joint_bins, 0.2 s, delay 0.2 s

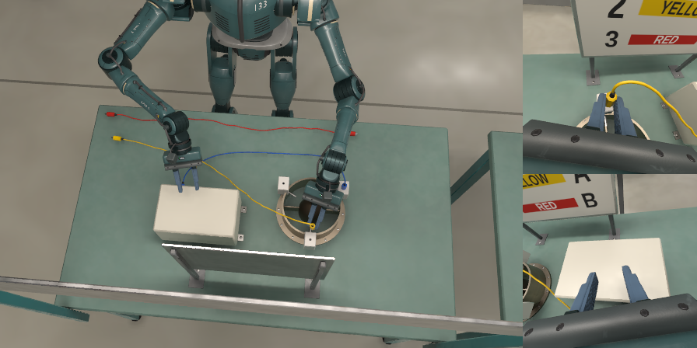R joints 85 32 -84 85 54 -59 -132, 664 -116 208, 70 17 -70, 23 -97 0, 40. L joints 61 27 -32 61 -133 61 172, 739 278 185, 72 -20 -66, -30 -95 -5, 14. Torso joints 441. Base. Camera 1149 202 1691, -35 -6 -94, -10 99 -3

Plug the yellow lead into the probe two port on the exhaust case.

128 128 128 128 128 128 128 94 128 126 129 124 128 123 128 1 128 128 128 128
